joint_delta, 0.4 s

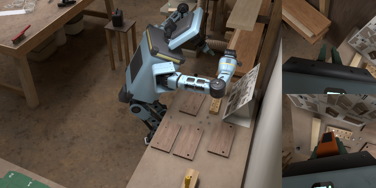R joints 121 36 -81 101 96 -100 -114, 497 -160 1002, -2 1 -100, 0 -100 -1, 42. L joints 145 43 -118 135 51 -74 -78, 504 172 993, 71 0 -70, 1 -100 0, 18. Torso joints 400. Base. Camera -169 -1663 2312, 3 73 -68, 100 -8 -5

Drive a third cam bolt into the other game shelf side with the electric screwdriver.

R499506500528489507519490 L500500500500500500500500 B500500500
